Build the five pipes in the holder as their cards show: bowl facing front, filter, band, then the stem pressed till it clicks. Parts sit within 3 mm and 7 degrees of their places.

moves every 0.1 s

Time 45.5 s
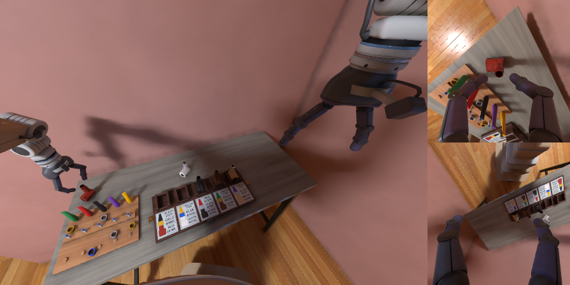C543 R557556307500600500400500510126t500426646i500574647e591484260 L354642333500600500521500598040t500528646i500472647e380549289 E506543

hold
L502506499t500495500i500506500
L502514499
L502518498t500495500i500506500
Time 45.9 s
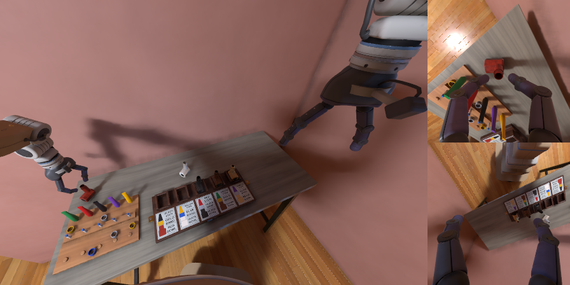C543 R557556307500600500400500510126t500426646i500574647e591484260 L354645334500600500521500598032t500524646i500476647e381552290 E506543

L501518498t500495500i500506500
L501513498t500495500i500506500
L502506498t500495500i500506500
Lt500495500i500506500
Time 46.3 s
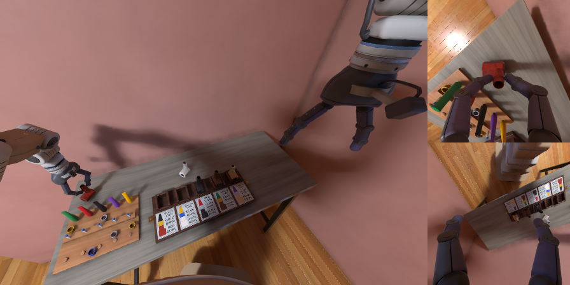C543 R557556307500600500400500510126t500426646i500574647e591484260 L354652334500600500521500598020t500518646i500482647e384557291 E506543

L501499498500499500500t500498500i500501499
Lt500495498i500510496
L502498498t500489495i500518492
L502496498t500484493i500525489
